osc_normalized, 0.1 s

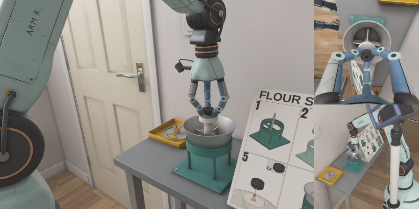R 460 18 199, 0 0 -100, 97 -23 0, 25, tips 0 -20 146, 18 10 146, -18 11 146. Base. Camera 3 -443 457, 50 80 -34, 83 -56 -9

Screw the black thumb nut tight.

[-0.001, 0.002, 0.002, 0.007, -0.001, -0.328, 0.85, 0.000, 0.000, 0.000, 0.000, 0.000, 0.000, 0.000, 0.000, 0.000, 0.000, 0.000, 0.000]
